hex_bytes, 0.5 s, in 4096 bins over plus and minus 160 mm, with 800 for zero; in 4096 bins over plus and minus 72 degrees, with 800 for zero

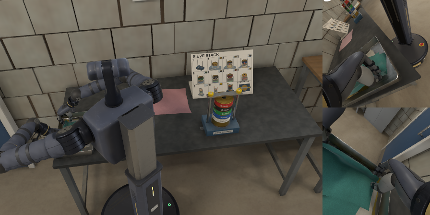R -632 1284 1238, -2 100 0, -99 -2 -13, 23, tips 15 28 125, 24 66 125, 6 66 126, -10 41 66, -21 39 59. L -603 1284 1039, 2 100 0, -99 2 -14, 0, tips 15 -28 123, 20 -44 123, 5 -42 123, -10 -43 56, -22 -42 51. Base. Camera 1324, -2 69 72, 100 3 0

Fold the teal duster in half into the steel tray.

80080571280080080094B7FE7907FF7FF8787FF801874800800800800800800800800800800800800800FFF800800800800800800800800800800800800800800800800800800
